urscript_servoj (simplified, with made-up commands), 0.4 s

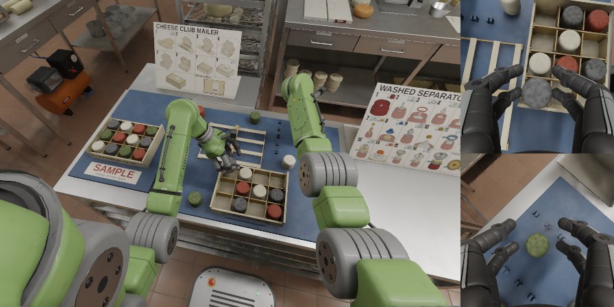R joints -12 41 28 23 125 89 -56, 753 -173 110, 38 -39 -84, -71 -71 0, 55, tips 19 -36 146, 18 36 147, -18 36 147, -18 -36 147. L joints 3 -21 71 61 85 -135 64, 485 85 124, 6 -54 -84, -99 -10 0, 37, tips 19 26 147, 18 -26 146, -18 -29 147, -18 29 147. Torso joints 772. Base. Head 12 56. Camera 104 15 747, 54 12 -83, 21 -98 0
right: servoj([-0.2088, 0.7132, 0.4938, 0.4080, 2.1852, 1.5595, -0.9781])
right: rq_move(143)
right: set_thumb([0.019, -0.036, 0.146])
right: set_index([0.018, 0.036, 0.147])
right: set_middle([-0.018, 0.036, 0.147])
right: set_ring([-0.018, -0.036, 0.147])
left: servoj([0.0589, -0.3697, 1.2368, 1.0732, 1.4766, -2.3522, 1.1158])
left: rq_move(181)
left: set_thumb([0.019, 0.026, 0.147])
left: set_index([0.018, -0.026, 0.146])
left: set_middle([-0.018, -0.029, 0.147])
left: set_ring([-0.018, 0.029, 0.147])
set_torso([0.772])
set_base([0.000, 0.000, 0.0000])
set_head([0.2084, 0.9774])

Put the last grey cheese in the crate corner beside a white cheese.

right: set_thumb([0.019, -0.035, 0.146])
right: set_ring([-0.018, -0.035, 0.147])
left: servoj([0.0586, -0.3590, 1.1622, 1.0879, 1.4215, -2.2810, 1.0401])
left: rq_move(203)
left: set_thumb([0.019, 0.021, 0.146])
left: set_index([0.018, -0.020, 0.145])
left: set_middle([-0.018, -0.021, 0.145])
left: set_ring([-0.018, 0.021, 0.145])
set_base([0.000, 0.000, 0.0001])
set_head([0.2107, 0.9767])
